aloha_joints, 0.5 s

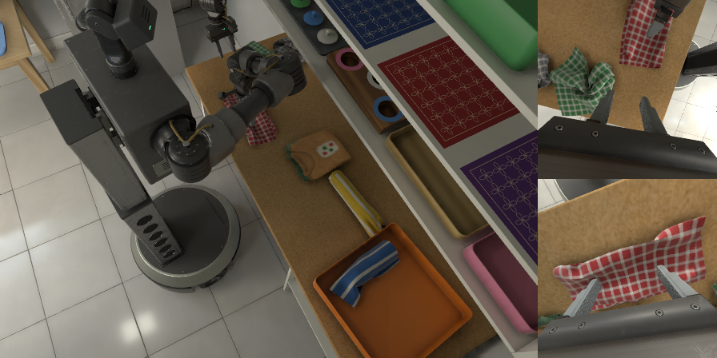R joints 89 -10 -121 93 -61 -6 25, 422 31 879, 5 -1 -100, 20 98 0, 99. L joints 97 47 -111 115 -58 3 62, 475 247 991, 3 -28 -96, -100 8 -5, 45. Torso joints 823. Base. Camera -63 -752 2175, 27 35 -90, 82 -57 2
[1.701, 0.820, -1.943, 2.003, -1.015, 0.055, 1.082, 0.41, 1.547, -0.183, -2.109, 1.630, -1.059, -0.106, 0.438, 0.90, 0.823, 0.000, 0.000, 0.000]

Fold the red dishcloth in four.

[1.700, 0.820, -1.943, 2.003, -1.014, 0.054, 1.080, 0.41, 1.468, -0.174, -2.098, 1.571, -1.078, -0.149, 0.383, 0.90, 0.824, 0.000, 0.000, 0.000]
